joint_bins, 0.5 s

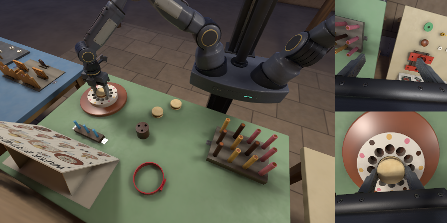R joints 67 41 16 75 -28 51 -42, 330 -644 60, 0 0 -100, 0 100 0, 57. L joints 3 11 -4 94 -20 73 -1, 426 324 305, 0 0 -100, 0 100 0, 110. Torso joints 580. Base. Camera 813 -169 659, -61 -16 -78, -28 96 3

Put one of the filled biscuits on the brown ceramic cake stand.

128 129 128 127 128 128 128 190 128 128 128 128 128 128 128 255 128 128 128 128
